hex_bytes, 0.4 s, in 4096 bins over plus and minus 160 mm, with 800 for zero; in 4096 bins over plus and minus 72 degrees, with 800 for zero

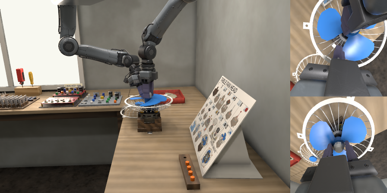R 7 298 1140, 0 100 0, -38 0 -92, 42. L -16 329 1213, 31 87 -39, -79 0 -62, 0. Base. Camera 473, -1 26 97, 100 4 0

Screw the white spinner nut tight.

8027FF8008007FF65BFFD800800800800800800FFF800800800
